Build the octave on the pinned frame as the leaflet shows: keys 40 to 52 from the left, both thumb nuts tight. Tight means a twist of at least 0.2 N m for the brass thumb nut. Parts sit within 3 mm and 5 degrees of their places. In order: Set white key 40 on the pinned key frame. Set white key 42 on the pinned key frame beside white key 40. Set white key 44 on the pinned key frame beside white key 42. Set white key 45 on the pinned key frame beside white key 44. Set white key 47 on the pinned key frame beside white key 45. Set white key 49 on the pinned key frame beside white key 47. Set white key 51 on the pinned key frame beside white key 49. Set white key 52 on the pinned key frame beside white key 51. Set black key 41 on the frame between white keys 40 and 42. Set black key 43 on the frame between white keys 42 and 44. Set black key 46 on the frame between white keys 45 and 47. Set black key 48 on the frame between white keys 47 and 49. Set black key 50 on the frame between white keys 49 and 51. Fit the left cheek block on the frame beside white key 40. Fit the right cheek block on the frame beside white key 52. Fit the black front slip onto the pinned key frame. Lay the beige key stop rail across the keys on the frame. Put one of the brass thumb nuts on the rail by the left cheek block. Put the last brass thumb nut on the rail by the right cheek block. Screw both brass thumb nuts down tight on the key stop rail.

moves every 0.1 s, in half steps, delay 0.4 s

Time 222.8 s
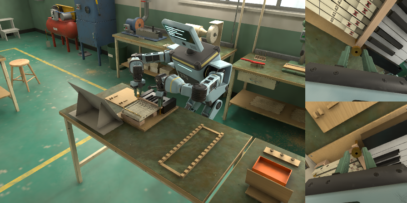C530 R475733672500600500572500570033e469684749 L520733636501600500525500597033e577677585

R502500500500380500500 L500500500500388500500e500498500
R500498500500382500500 L500498500500388500500
R498498500500382500500 L498498500500388500500
R500504500500380500500 L500504500500388500500e500500500
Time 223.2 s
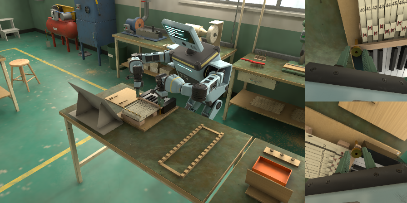C530 R475733672500600500492500600033e469684749 L520733636500600499445501583033e577677585

R500500500498380500500 L500500500500388500500
R500500500498382500500 L500500500500388500500
R500500500500382500500 L500500500500388500500e503498496
R500500500500382500500 L500500502500388500500
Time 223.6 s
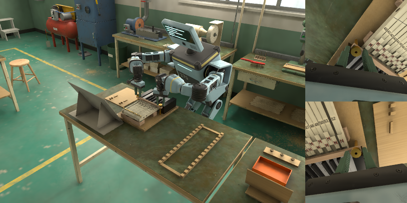C530 R476732672500600501425500566033e469682749 L520733636501600499403501525033e577677585

R500500500500380500500e500494500 L500500500500388500500
R500498500500380500500 L500500500500388502500
R500500500500382500500 L500500500500388500500e502496498
R500502500500382500500 L502502500500388500500
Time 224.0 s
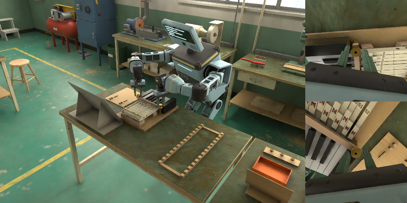C530 R476733672500600500404500474033e469682749 L520733636501600500422500437033e577677585

R500498500500380500500 L500500500500396500467
R500498500500380500500 L500500500500434500500
R500500500500382500500e500492500
R500500500500382500500 L500500498500496500500
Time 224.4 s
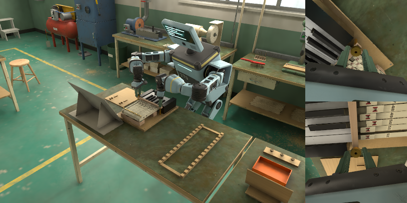C530 R476733672500600501459501409033e469681749 L520733636501600500494500400033e577676585

R500500500500382500500
R500502500500380500500
R500500500500388500467
R500500500500430500500
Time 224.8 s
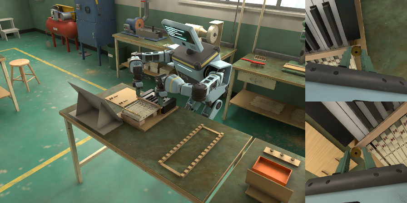C530 R476733673500600500544500410033e469681749 L520733636501600500542499409024e577677585

hold
R498500500500496500500
hold
hold
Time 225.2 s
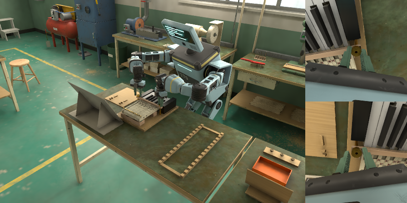C530 R475733673500600500597500475031e469681750 L520733636501600500543499410024e577677585

R498500500500546500500 L500500500500540500500
R498500500500592500500 L500500500500582500500e500496500
R498500500500610500500e500496498 L500500498500598500500
R498500500500610500500 L500500498500598500500
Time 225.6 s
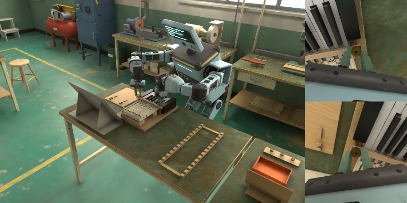C530 R476733673500600500599500487025e469681749 L520733636501600500543499410024e577677585

R498500500500612500500 L500498498500598500500
R498500500500612500500 L500498498500596500500
R498500500500610500500 L500498498500584500500e500496500
R500500500500610500500 L500500498500574500500
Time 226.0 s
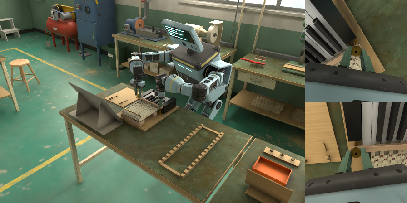C530 R476733673500600500585500448025e469681749 L520733636501600500506500400024e577676585

R500500500500610500500e500496502 L500500498500570500500
R500500500500608500500 L498500500498568500500
R500500500500608500500 L498500500498568500500
R498500500500610500500 L500500500500568500500
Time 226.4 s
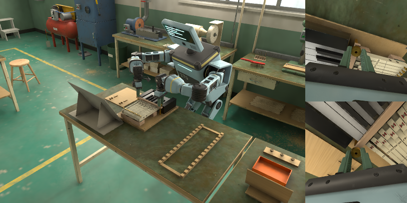C530 R476733673500600500511500401024e469681749 L520733636501600500436501423024e578677585

R498500500500610500500 L500500500500566500500
R498500498500606500500 L500500500500562500500e502494498
R498500498500590500500 L500500500500538500500
R498500498500574500500 L500500500500516500500
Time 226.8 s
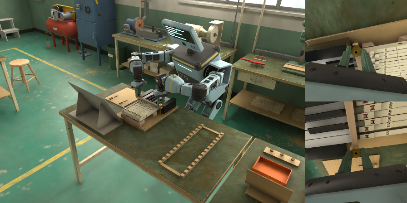C530 R476733673500600500436500423024e469681750 L520733636501600499407501463026e577677585

R498500498500568500500
R498500500500566500500e500494502
R498498500500564500500
R498498498500564500500
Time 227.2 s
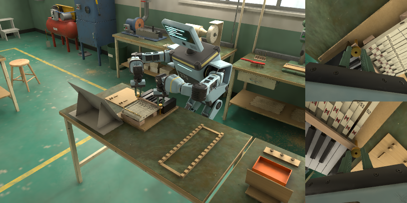C530 R476733673500600500401500488024e469682749 L520733636501600499400501501025e577676585

R498498498500566500500
R498500500500562500500
R498500500500540500500
R498500500500518500500
